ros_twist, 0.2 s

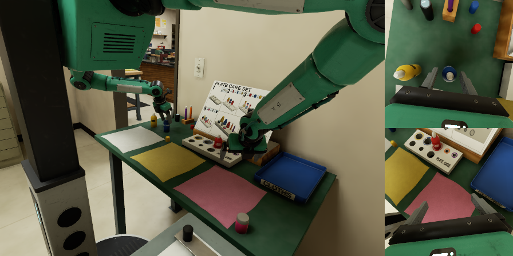R 357 -354 146, 40 38 -83, 71 -71 1, 110. L 518 238 74, 34 0 -94, 0 -100 0, 56. Base. Camera -232 -664 507, 68 63 -38, 69 -72 6

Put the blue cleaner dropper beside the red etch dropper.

right_twist: {linear: {x: 0.000, y: 0.000, z: 0.000}, angular: {x: 0.00, y: 0.00, z: 0.00}}
right_gripper: {position: 0.110}
left_twist: {linear: {x: 0.010, y: 0.004, z: -0.072}, angular: {x: 0.00, y: 0.00, z: 0.00}}
left_gripper: {position: 0.056}
cmd_vel: {linear: {x: 0.000, y: 0.000}, angular: {z: 0.00}}
